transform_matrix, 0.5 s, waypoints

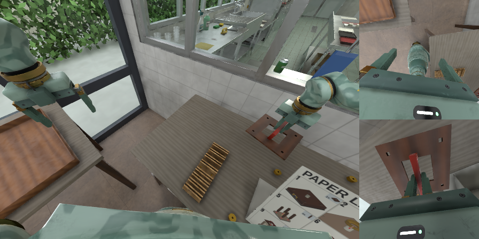R 465 -399 992, 1 0 -100, -75 -67 -1, 13. L 349 364 1136, 0 0 -100, 57 -82 0, 110. Base. Camera 128 6 1413, 64 5 -77, 8 -100 0
right matrix: 0.666 -0.746 0.012 0.465 -0.746 -0.666 0.000 -0.399 0.008 -0.009 -1.000 0.992; gripper: 0.013
left matrix: 0.821 0.571 -0.002 0.349 0.571 -0.821 -0.003 0.364 -0.004 0.001 -1.000 1.136; gripper: 0.110
base: 0.000 0.000 0.000

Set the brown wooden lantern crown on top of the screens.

right matrix: 0.526 -0.850 0.006 0.388 -0.850 -0.526 -0.003 -0.467 0.005 -0.004 -1.000 1.067; gripper: 0.000
left matrix: 0.821 0.571 -0.002 0.349 0.571 -0.821 -0.003 0.364 -0.003 0.001 -1.000 1.137
